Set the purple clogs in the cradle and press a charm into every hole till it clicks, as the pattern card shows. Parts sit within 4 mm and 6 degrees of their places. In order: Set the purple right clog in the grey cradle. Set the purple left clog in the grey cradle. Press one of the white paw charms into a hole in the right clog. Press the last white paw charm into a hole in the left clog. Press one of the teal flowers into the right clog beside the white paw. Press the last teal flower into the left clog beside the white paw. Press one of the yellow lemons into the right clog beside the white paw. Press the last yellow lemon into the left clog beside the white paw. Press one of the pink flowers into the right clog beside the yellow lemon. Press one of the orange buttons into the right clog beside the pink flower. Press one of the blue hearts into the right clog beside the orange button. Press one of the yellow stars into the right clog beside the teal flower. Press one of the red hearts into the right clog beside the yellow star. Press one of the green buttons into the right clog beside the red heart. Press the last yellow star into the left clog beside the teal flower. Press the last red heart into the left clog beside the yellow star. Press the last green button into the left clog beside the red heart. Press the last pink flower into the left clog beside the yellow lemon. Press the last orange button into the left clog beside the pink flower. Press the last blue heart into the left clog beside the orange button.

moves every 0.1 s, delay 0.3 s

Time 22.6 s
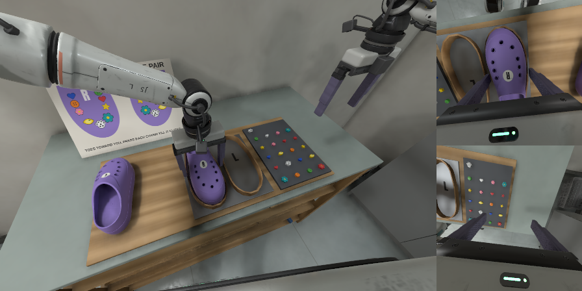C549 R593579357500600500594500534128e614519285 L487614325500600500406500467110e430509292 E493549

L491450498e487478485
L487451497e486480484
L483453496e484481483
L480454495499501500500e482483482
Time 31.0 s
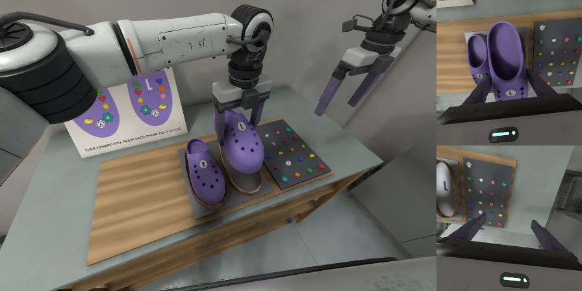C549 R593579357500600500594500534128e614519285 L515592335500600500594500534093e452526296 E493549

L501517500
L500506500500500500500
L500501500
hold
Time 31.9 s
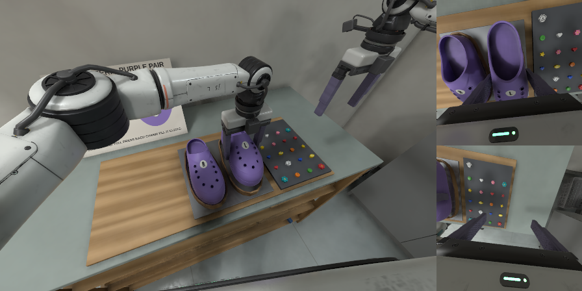C549 R593579357500600500594500534128e614519285 L519609336500600500594500533093e455533296 E493549

L499514500
L499514500
L500513500
L500511500
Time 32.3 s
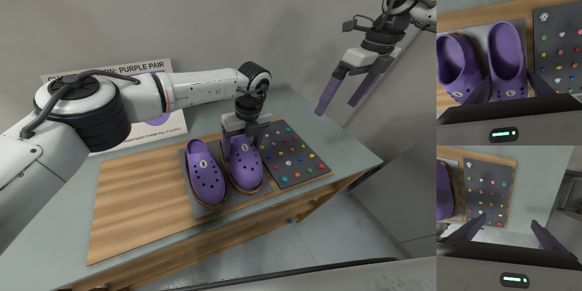C549 R593579357500600500594500533128e614519285 L519612336500600500594500533093e456535296 E493549

L500506500
hold
hold
L500502500500500500517
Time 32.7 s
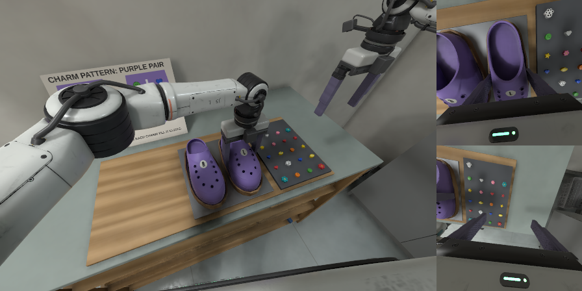C549 R593579357500600500594500534128e614519285 L518617336500600500594500533093e456538296 E493549

hold
hold
hold
hold
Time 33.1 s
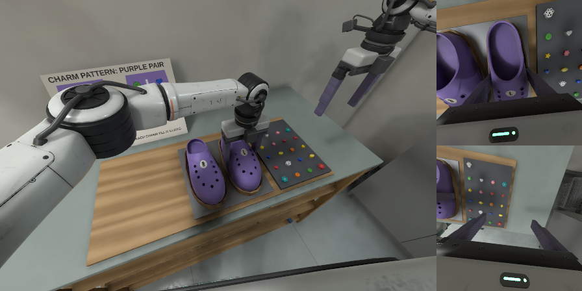C549 R593579357500600500594500534128e614519285 L518617336500600500594501533093e457538295 E493549

hold
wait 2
L500491500
L500480500
L499466500
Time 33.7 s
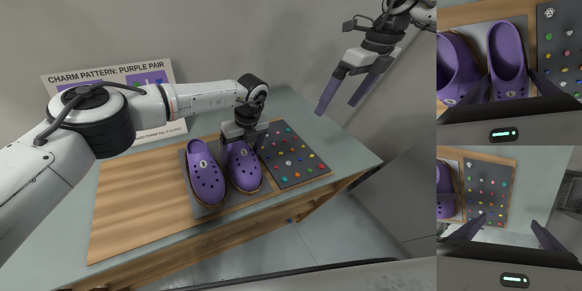C549 R593579357500600500594500533128e614519285 L518618336500600500594500533110e456538295 E493549

L499455499
L496450498e495469499
R499500500 L494449496
R491502500 L489450494
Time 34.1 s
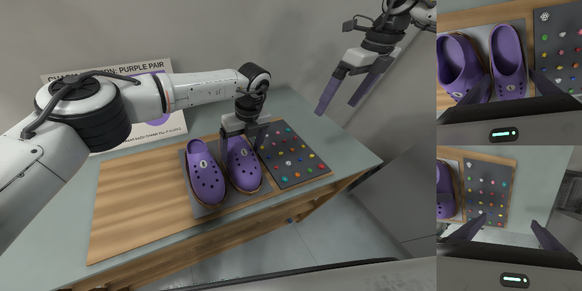C549 R593579357500600500594500534128e614519285 L518606336500600500594500533110e455531296 E493549

R480505501 L485452492
R467513501 L480454489
R457521501 L476457486
R454525501 L471461484
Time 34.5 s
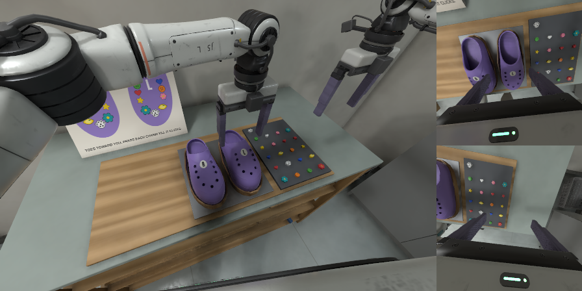C549 R590580357500600500594500533128e613519286 L514584334500600500594500533110e449518295 E493549

R456525500 L467465482
R463520500 L463470479
R471512501e487498509 L461475477
R483505501e492497505 L459480477
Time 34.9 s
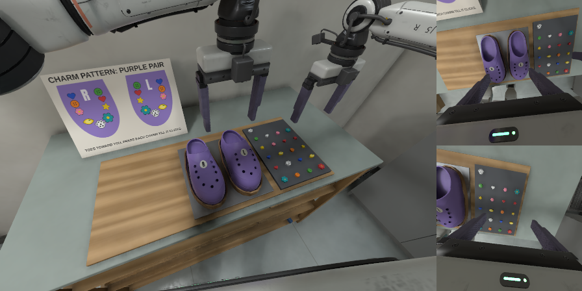C549 R572589358500600499594500533128e607521293 L503565327500600501594500533110e435508292 E493549

R493501500 L457484476
L456488475
L455493475e456493476
R500500500 L454497474e457491471
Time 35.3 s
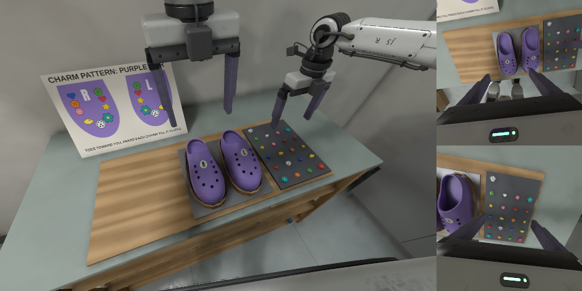C549 R562594358500600500594500533128e603521296 L485555318500600501594499533110e416504287 E493549

L455500474e458499471
L455504475e459509472
L455506475e461512470
L455509474
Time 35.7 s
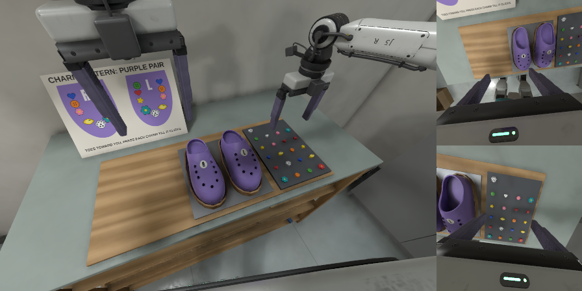C549 R561594358500600500594500533128e603521296 L468552308500600501594499533110e401502278 E493549

L455512475
L456515476
L456517476
L458520476
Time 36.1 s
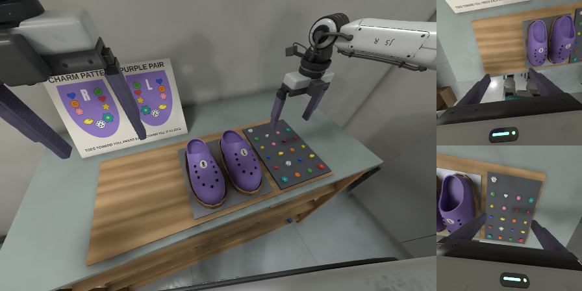C549 R561594358500600500594500533128e603521296 L445554295500600501594499533110e379509260 E493549

L459522476
L459523477
L461525478
L463527479
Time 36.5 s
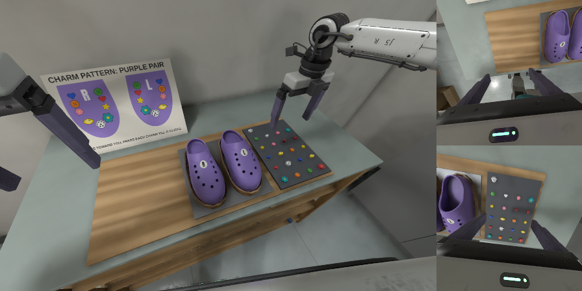C549 R561594358500600500594500533128e603521296 L429561286501600500594499533110e369518247 E493549

L466527481
L473523485500500501500
L480518489
R500500500 L488511494
